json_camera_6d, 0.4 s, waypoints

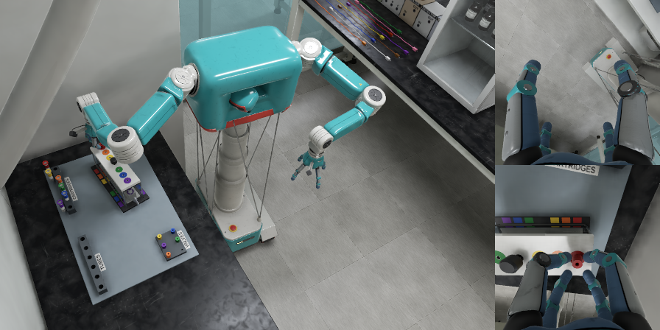R -588 -90 1666, -8 61 79, 10 -78 62, 28, tips 0 -21 123, 21 0 123, 0 21 123, -21 0 123. L 249 31 1696, -9 61 79, -90 30 -33, 126, tips 0 73 123, 73 0 123, 0 -73 123, -73 0 123. Base. Camera 1483, 9 -61 -79
{"right": {"position": [-0.588, -0.090, 1.666], "rotation": [-0.992, -0.130, -0.006, 0.098, -0.781, 0.617], "gripper": 0.028, "thumb": [0.000, -0.021, 0.123], "index": [0.021, 0.000, 0.123], "middle": [0.000, 0.021, 0.123], "ring": [-0.021, 0.000, 0.123]}, "left": {"position": [0.249, 0.031, 1.696], "rotation": [0.435, 0.737, -0.518, -0.896, 0.295, -0.332], "gripper": 0.126, "thumb": [0.000, 0.073, 0.123], "index": [0.073, 0.000, 0.123], "middle": [0.000, -0.073, 0.123], "ring": [-0.073, 0.000, 0.123]}, "base": [0.000, 0.000, 0.000]}

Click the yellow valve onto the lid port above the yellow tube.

{"right": {"position": [-0.545, -0.075, 1.609], "rotation": [-0.988, -0.151, 0.010, 0.125, -0.777, 0.617], "gripper": 0.029, "thumb": [0.000, -0.022, 0.123], "index": [0.021, 0.000, 0.123], "middle": [0.000, 0.022, 0.124], "ring": [-0.022, 0.000, 0.124]}, "left": {"position": [0.249, 0.031, 1.696], "rotation": [0.435, 0.737, -0.517, -0.896, 0.295, -0.332], "gripper": 0.126, "thumb": [0.000, 0.073, 0.123], "index": [0.073, 0.000, 0.123], "middle": [0.000, -0.073, 0.123], "ring": [-0.073, 0.000, 0.123]}, "base": [0.000, 0.000, 0.000]}
